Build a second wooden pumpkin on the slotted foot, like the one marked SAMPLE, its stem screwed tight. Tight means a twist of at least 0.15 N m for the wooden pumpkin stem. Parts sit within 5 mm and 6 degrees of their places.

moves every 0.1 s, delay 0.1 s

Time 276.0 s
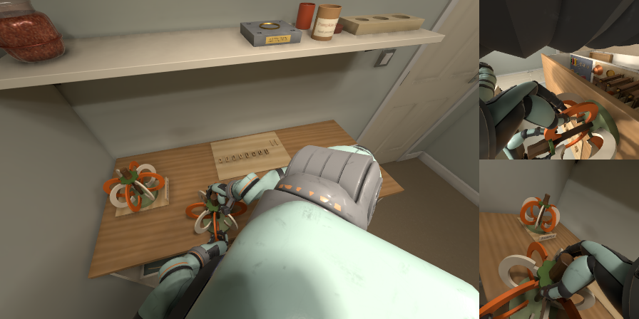C549 R478646327471594483435494576053t513506605i518570605m503575605e577589329 L481656301484568572402498481001t511470605i517456605m501457605e434618201 E443549

R499504500500501500500
R499504500500502500500i499477496
R500504500500503499500t501532493i499478496
R499504500500504499500t501531494i499479496m500486498
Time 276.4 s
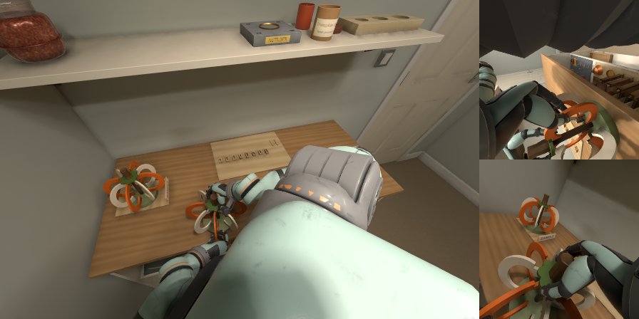C549 R477646328470594483436493577053t514507605i518570605m503574605e577590328 L481656301484568572402498481001t511470605i517456605m501457605e434618202 E443549

R499504500500504499500t501529494m500487498
R500503500499505499500t501527496i499483498m500488499
R500503500499505499500t501524497i499485498m500489499e499507495
R500503500500504499500t502522497
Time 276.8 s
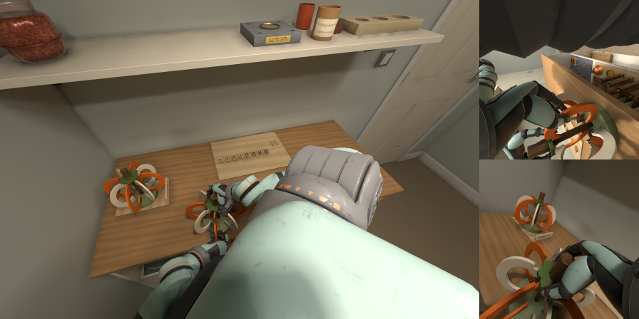C549 R478646328469594485441494581053t512506605i519569605m504575605e577592326 L481656301484568572402498481001t511470605i517456605m501457605e434618202 E443549

R500503500500505500500t502521498i499486498m500489499
R500503500500505500500t503523498i499485498
R500503500500504499500t504525497i498484498m499488499
R500503500499503499500t504527496i498483497m499488498
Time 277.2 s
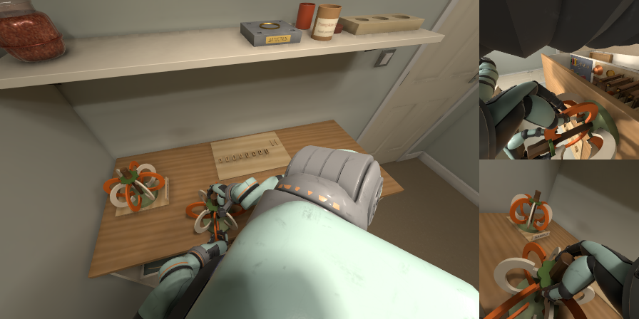C549 R477646328468594487445493583054t511506604i519569605m504575605e577594323 L481656301484568572402498481001t511470605i517456605m501457605e434618202 E443549

Rt505530495i498482497m499487498
R500503500t505531495i498481497
hold
hold
R500503500500502499500
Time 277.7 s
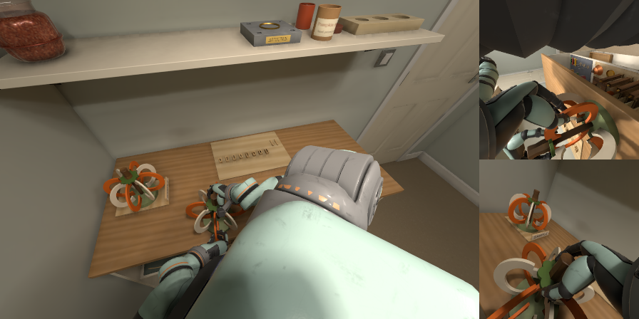C549 R477646328468594487447493584053t512506604i519569606m504574605e577595323 L481656301484568572402498481001t511470605i517456605m501457605e434618202 E443549

R500503499500503499500t506530495
R500503499499503499500
R500503500499503499500
R500503500500504499500
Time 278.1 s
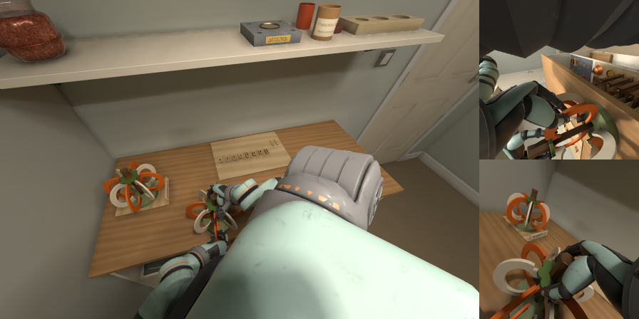C549 R477646328468594488449493586053t512506604i519569606m504574605e577596321 L481656301484568572402498481001t511470605i517456605m501457605e434618202 E443549

R500503499500504499500t505529495i498482496
R500503499499504499500
R500503500499504499500
R500503500499504499500t506527496i498482497
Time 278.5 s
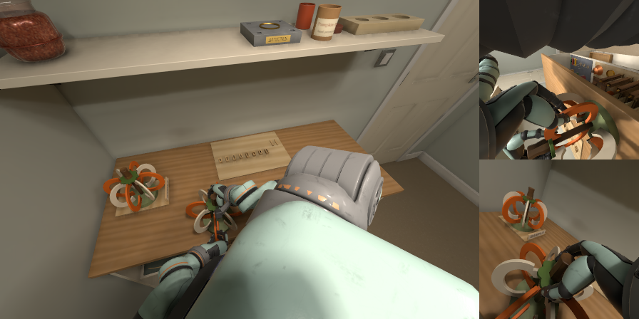C549 R477646328467594490453493588053t512506604i518569605m504575605e577598319 L481656301484568572402498481001t511470605i517456605m501457605e434618202 E443549

R500503500499504499500
R500503500500504499500
R500503499500504499500
R500503500499504499500t507527496i499484497m499488498
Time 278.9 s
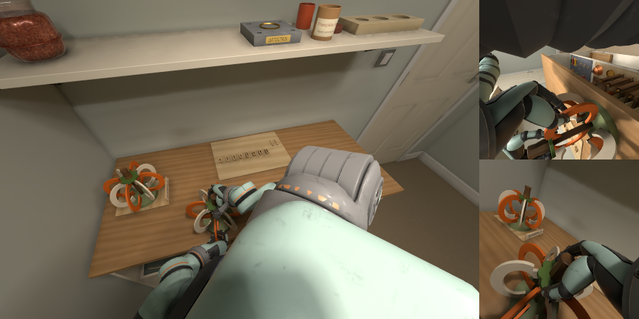C549 R477646328467594491456493590053t512506604i518569605m504575605e576600317 L481656301484568572402498481001t511470605i517456605m501457605e434618202 E443549

hold
hold
R501503500500503500500e499502498
Rt508533493i498480496m499486498e498502497
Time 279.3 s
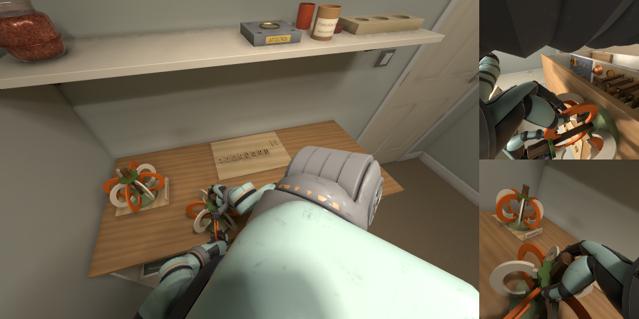C549 R477646328467594492458493591054t512506604i519569605m504575605e576601316 L481656301484568572402498481001t511470605i517456605m501457605e434618202 E443549

R500503499499504499500t508534493i498479496m499485498
R500503499499505499500
R500503500499504499500
R500503500499504499500t508534493
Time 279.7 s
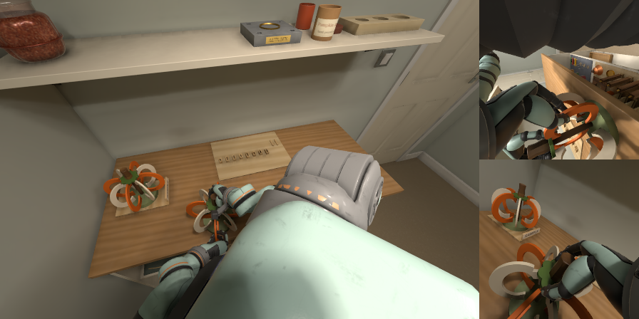C549 R477646328466594493462493592053t513506604i519569605m504575605e576602315 L481656301484568572402498481001t511471605i517457605m501457605e434618202 E443549

R500503500499505499500
R500503500499505499500
R500503500499504499500
R500503500499504499500
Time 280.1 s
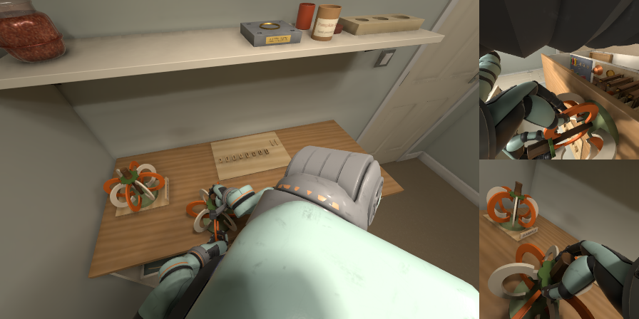C549 R477646328466594494465494594053t512506604i519569605m504575605e575604313 L481656301484568572402498481001t511471605i517457605m501457605e434618202 E443549

R500503500500505500500
R501503500500505500500t510533493m498485498
R500503500499505499500
hold
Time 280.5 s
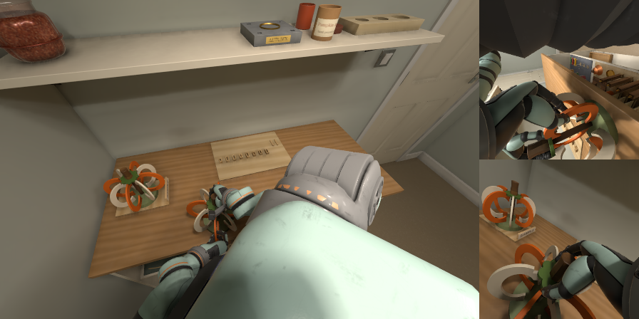C549 R478646328466594496469493595053t512506604i519569605m504575605e575605311 L481656301484568572402498481001t511471605i517457605m501457605e434618202 E443549

hold
R500502500499498500500t509525497i498485498m499488499
R500502500499494500500t503508500i499495500m500496500
R500501500500492500500t499499500i501500500m501500500
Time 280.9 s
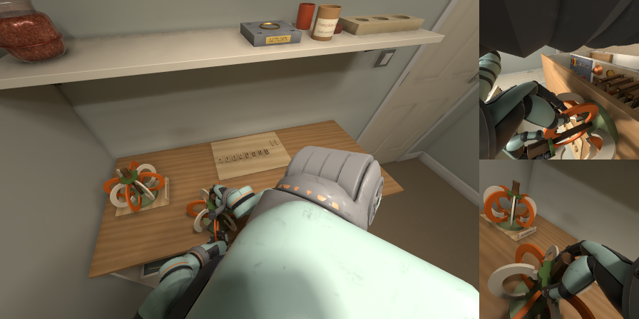C549 R478646328466594494466493594054t513506604i519569605m503575605e575605311 L481656301484568572402498481001t511471605i517457605m501457605e434618202 E443549

R500500500500491499500t498499500i501501500m500501500
R500499500499491499500t498498500i501502500m500502500e503485519
R499498499499492500500t499498500i500503500m500503500
R499498499500495500500t500496500i500505500m500504500
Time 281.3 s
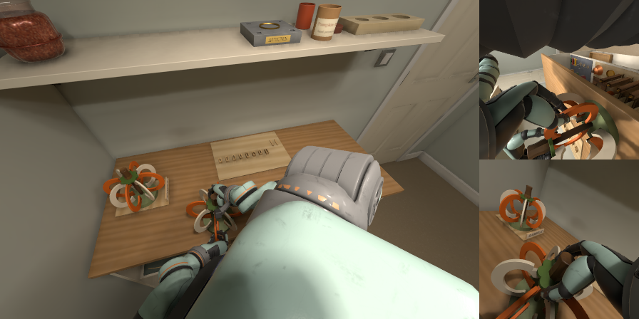C549 R478646328468594489453494588058t511503604i519570605m504577606e577599318 L481656301484568572402498481001t511471605i517457605m501457605e434618201 E443549

R499498499500497500500i500505500m500503500
R500498499500498500500i500503500m500499500
Ri499502500m500497500
Rt501501500m500496500
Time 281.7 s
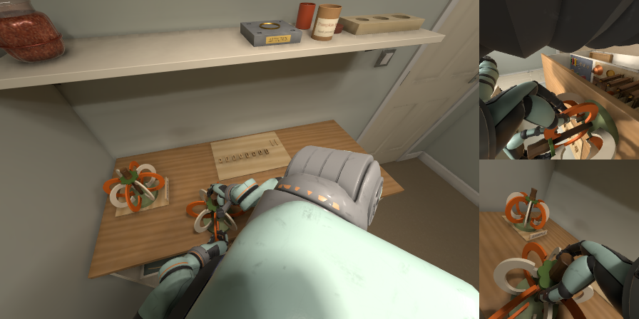C549 R478646327468594488449494586065t511500604i519575605m504580606e577596321 L481656301485568572402498481001t511471605i517457605m501457605e434618201 E443549

Rt501502500
Ri499497500m500498500
R499496499t501507500i499491500m500493500
R499493499499499501500t500512500i499490500m500488500
R500492500496497503500t500504500i500499500m500499499
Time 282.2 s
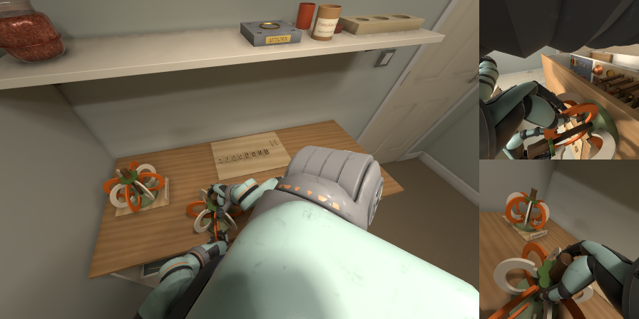C549 R478645327468594488449494586059t512502604i518573605m504576606e577596321 L481656301484568572402498481001t511471605i517457605m501457605e434618201 E443549

R501494501493494506500t500508500i500496500m500498500
R501494501491492508500t501507499i500495499m500497499
R501494502489492509500t501508499
R501495502487491511500t500499500i500499500m500498500
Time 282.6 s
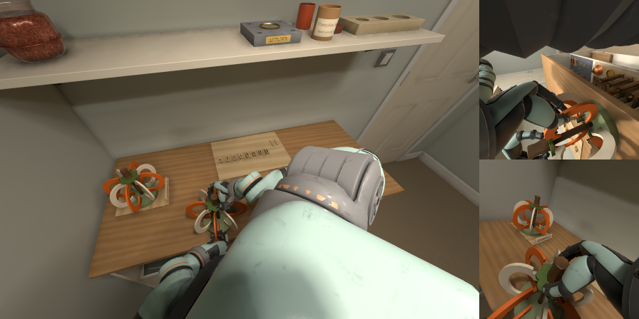C549 R478643328462590476443497582044t513512604i518566605m504570605e580588326 L481656301484568572402498481001t511471605i517457605m501457605e434618201 E443549

R501496502486489512500t500501500i500500501
R501498503485488513500t500511499i500493500m500496500
R500500503484488513500t499500500i500501500m500498500
R500500503485488513500t500498500i500502500m500497500
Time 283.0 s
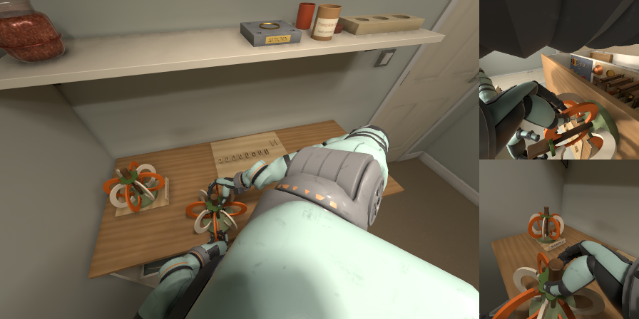C549 R478641328454574452430503571037t513516604i517563605m504568605e580575335 L481656301484568572402498481001t511471605i517457605m501457605e434618201 E443549

R501501503485489513500t500493501
R501502503486489512500e479498517
R500502502488490511500t500498500
R500501500489492509500
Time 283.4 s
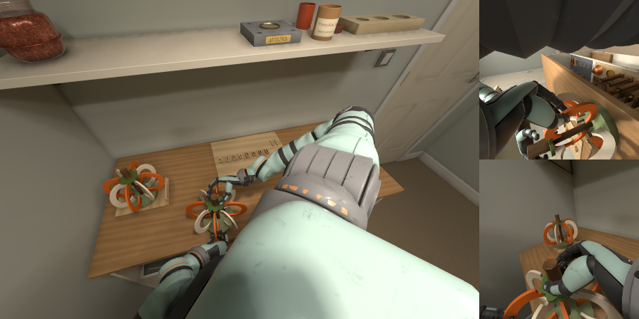C549 R478641329452551429418503557038t513514605i517565605m504565605e571570344 L481656301484568572402498481001t511471605i517457605m501457605e434618201 E443549

R500500499491493506500
R500500499494495504500
R500500499496497503500
hold
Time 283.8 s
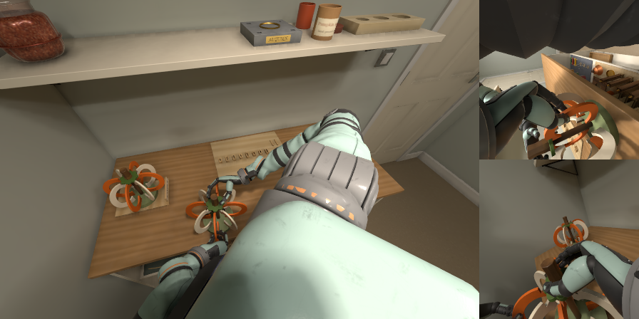C549 R479642329455536418412501548039t513513604i518565605m504565605e566574346 L481656301484568572402498481001t511471605i517457605m501457605e434618201 E443549

hold
hold
hold
R499499500500497501500t500503500i500497500m500497500
R499498500501495501500t500505500i500495500m500495500
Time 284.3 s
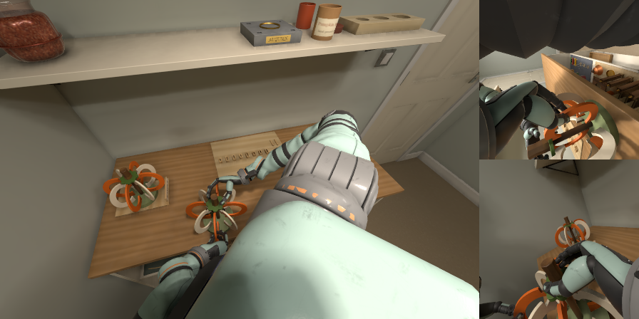C549 R479642329456534417412501547039t513513604i518565605m504565605e566574346 L481656301484568572402498481001t511471605i517457605m501457605e434618201 E443549

R500498499501497500500i500495500
Rt500504500i500495500m500495500
Rt500504500i500495500m500495500
Ri500495500m500495500
